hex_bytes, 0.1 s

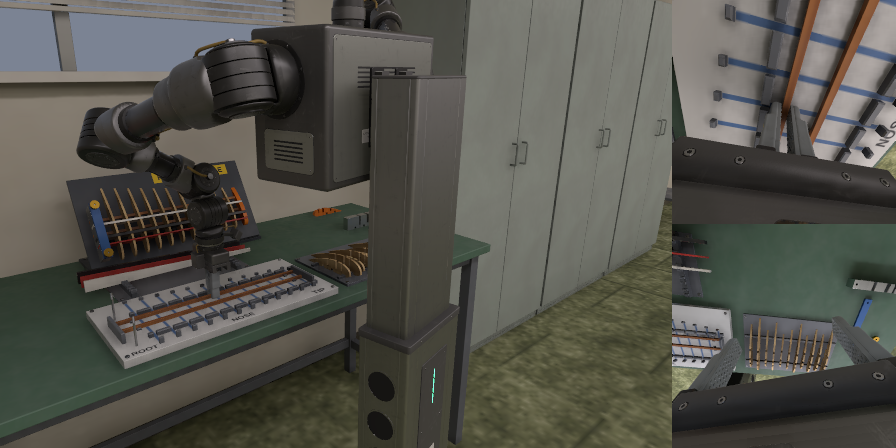R -85 244 1593, 0 100 0, 51 0 86, 110. L -307 533 1144, 0 100 0, 64 0 -77, 9. Base. Camera 1383, 0 29 96, 100 0 0

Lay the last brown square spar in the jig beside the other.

800800800800800800000800800800800800800CD7800800800
